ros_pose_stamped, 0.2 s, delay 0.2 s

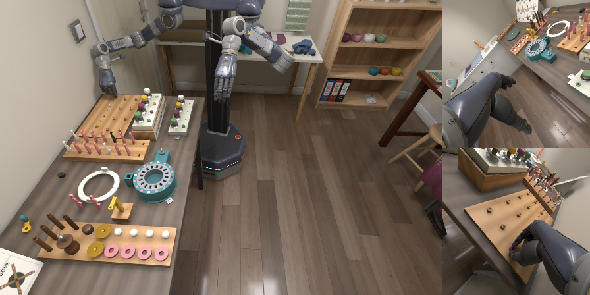R 437 -439 877, 0 0 -100, 85 52 0, 3, tips 15 33 125, 16 58 125, 7 44 72, -10 40 64, -21 39 58. L 559 203 1097, 0 0 -100, -100 0 0, 96, tips 15 12 123, 21 -106 124, 4 -106 125, -13 -107 122, -28 -104 102. Base. Camera 1361 421 1629, -67 -18 -72, -27 96 1
right_pose: {position: {x: 0.4371, y: -0.4392, z: 0.8773}, orientation: {x: -0.489, y: -0.872, z: 0.000, w: 0.003}}
right_gripper: {position: 0.0029}
right_thumb: {thumb_x: 0.0148, thumb_y: 0.0330, thumb_z: 0.1252}
right_index: {index_x: 0.0158, index_y: 0.0582, index_z: 0.1253}
right_middle: {middle_x: 0.0066, middle_y: 0.0437, middle_z: 0.0723}
right_ring: {ring_x: -0.0097, ring_y: 0.0402, ring_z: 0.0642}
right_little: {little_x: -0.0212, little_y: 0.0393, little_z: 0.0579}
left_pose: {position: {x: 0.5592, y: 0.2034, z: 1.0971}, orientation: {x: 0.707, y: -0.707, z: -0.001, w: 0.001}}
left_gripper: {position: 0.0960}
left_thumb: {thumb_x: 0.0151, thumb_y: 0.0120, thumb_z: 0.1231}
left_index: {index_x: 0.0211, index_y: -0.1057, index_z: 0.1242}
left_middle: {middle_x: 0.0040, middle_y: -0.1062, middle_z: 0.1253}
left_ring: {ring_x: -0.0125, ring_y: -0.1069, ring_z: 0.1215}
left_little: {little_x: -0.0281, little_y: -0.1044, little_z: 0.1022}
base: {forward: 0.0000, left: 0.0000, turn_left: 0.000}

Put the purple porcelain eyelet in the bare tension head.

right_pose: {position: {x: 0.4380, y: -0.4394, z: 0.8825}, orientation: {x: -0.489, y: -0.872, z: -0.001, w: 0.002}}
right_gripper: {position: 0.0000}
right_thumb: {thumb_x: 0.0167, thumb_y: 0.0474, thumb_z: 0.1205}
right_index: {index_x: 0.0179, index_y: 0.0469, index_z: 0.1210}
right_middle: {middle_x: 0.0066, middle_y: 0.0437, middle_z: 0.0685}
right_ring: {ring_x: -0.0097, ring_y: 0.0402, ring_z: 0.0602}
right_little: {little_x: -0.0209, little_y: 0.0399, little_z: 0.0544}
left_pose: {position: {x: 0.5593, y: 0.2034, z: 1.0972}, orientation: {x: 0.707, y: -0.707, z: -0.001, w: 0.001}}
